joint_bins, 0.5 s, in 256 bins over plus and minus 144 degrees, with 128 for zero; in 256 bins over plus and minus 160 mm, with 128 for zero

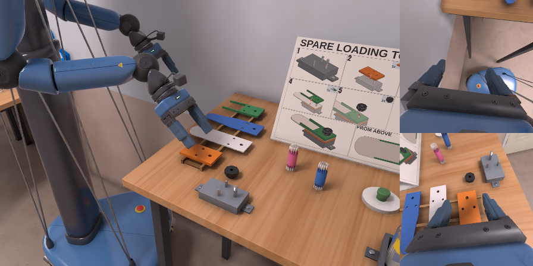R joints -25 -22 112 -39 -62 -120, 424 -195 924, 66 -31 -68, -43 -90 0, 73. L joints 3 -52 128 9 -42 146, 244 200 915, 57 -8 -82, -38 -91 -18, 94. Torso joints 800. Base. Camera 536 -882 1367, -13 84 -53, 99 15 -1

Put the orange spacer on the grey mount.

130 130 122 127 133 129 198 128 128 128 128 128 128 255 128 128 128 128
